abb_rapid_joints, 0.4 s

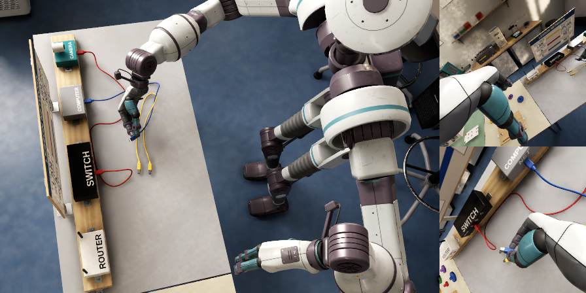R joints 50 36 -45 97 73 -64 102, 675 -13 86, -14 95 -29, 46 -19 -87, 0, tips 22 44 153, 24 71 154, 8 56 79. L joints 1 69 68 129 88 -108 21, 372 535 527, 0 0 -100, -100 0 0, 119, tips 21 14 152, 30 -130 154, 6 -130 154. Torso joints 524. Base. Camera 662 674 1711, -16 -35 -92, -98 13 12
T_ROB_R: MoveAbsJ [49.6,35.8,-45.1,97.0,73.0,-63.8,102.0], vmax, fine, tool0;
T_ROB_R: g_MoveTo 0.0;
T_ROB_R: Set_thumb [22.5,44.4,152.7];
T_ROB_R: Set_index [24.2,71.2,154.5];
T_ROB_R: Set_middle [8.5,56.3,78.8];
T_ROB_L: MoveAbsJ [0.5,68.9,67.9,129.3,88.4,-107.8,20.6], vmax, fine, tool0;
T_ROB_L: g_MoveTo 119.0;
T_ROB_L: Set_thumb [21.4,13.6,151.9];
T_ROB_L: Set_index [29.9,-129.6,153.6];
T_ROB_L: Set_middle [5.8,-130.1,154.5];
Set_torso [523.8];
Set_base [0.0,0.0,0.0];

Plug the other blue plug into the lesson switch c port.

T_ROB_R: MoveAbsJ [48.8,30.3,-41.2,89.7,77.3,-64.0,120.4], vmax, fine, tool0;
T_ROB_R: Set_thumb [24.1,58.0,148.1];
T_ROB_R: Set_index [26.4,57.4,149.7];
T_ROB_R: Set_middle [8.5,56.3,78.6];
